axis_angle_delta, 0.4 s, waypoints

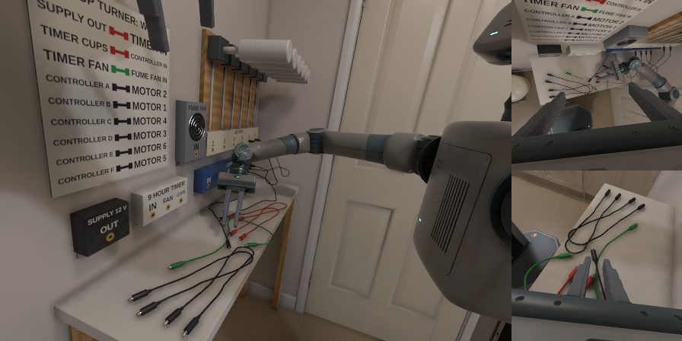R 604 -95 53, -20 68 -71, 96 28 0, 25. L 594 163 514, 18 -49 -85, 0 -87 50, 128. Base. Camera 336 510 403, 31 -92 -25, -93 -34 10

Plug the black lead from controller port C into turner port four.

right position: -0.2 0.3 -0.2; rotation: -0.04 0.02 1.00 1.8
left position: 0.0 0.1 0.0
base: 0.0 0.0 0.0
